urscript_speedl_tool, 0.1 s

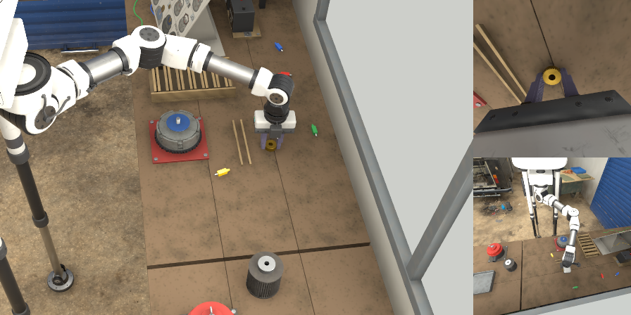R 190 1459 1237, 0 100 0, 100 0 6, 33. Base. Camera 2274, 5 78 63, 100 -6 0

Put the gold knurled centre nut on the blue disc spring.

speedl(in_tool([0.007, -0.027, -0.140, 0.00, 0.00, -0.09]), a=5)
rq_move(207)
set_base([0.000, 0.000, 0.00])
